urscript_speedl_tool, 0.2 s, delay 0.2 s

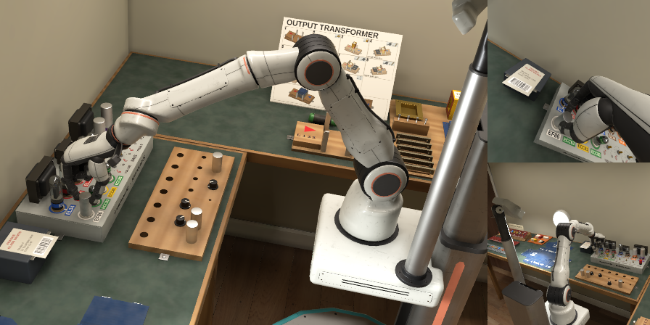R -309 1036 1255, -3 100 -1, -97 -3 26, 10, tips 22 44 176, 23 88 178, 9 64 89, -14 61 79, -31 60 72. Base. Camera 1152, 5 58 81, 100 -9 0

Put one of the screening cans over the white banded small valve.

speedl(in_tool([0.000, 0.000, 0.000, 0.00, 0.00, 0.00]), a=5)
rq_move(231)
set_thumb([-0.002, -0.023, 0.003])
set_index([-0.003, 0.019, 0.003])
set_middle([0.000, 0.000, 0.000])
set_ring([0.000, 0.000, 0.000])
set_little([0.000, 0.000, 0.000])
set_base([0.000, 0.000, 0.00])
